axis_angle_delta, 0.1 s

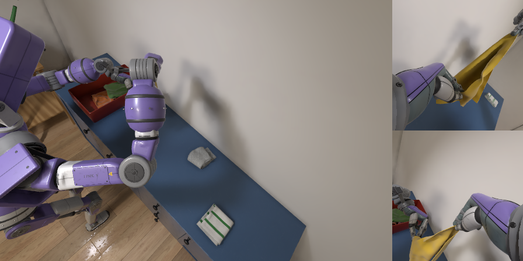R 562 -138 447, 20 22 -96, 79 54 29, 0, tips 8 43 124, 17 47 124, 6 45 63, -10 43 55. L 544 -53 247, -34 -84 -41, -93 38 0, 0, tips 14 -41 125, 23 -48 125, 6 -47 125, -11 -43 56. Base. Camera 180 -614 1000, 49 26 -83, 67 -73 16

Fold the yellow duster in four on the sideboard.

right position: 0.0 -1.6 -0.8; rotation: -0.14 0.32 -0.94 5.6; thumb: 0.9 2.3 -1.0; index: 0.4 -2.0 -1.0; middle: 0.0 -0.1 0.1; ring: 0.0 0.0 0.0
left position: 0.3 1.1 0.8; rotation: 0.86 -0.33 0.39 6.7; thumb: 0.3 -2.3 -1.0; index: -0.3 1.1 -0.5; middle: -0.1 1.1 -0.6; ring: 0.0 0.0 0.0
base: 0.0 0.0 0.0
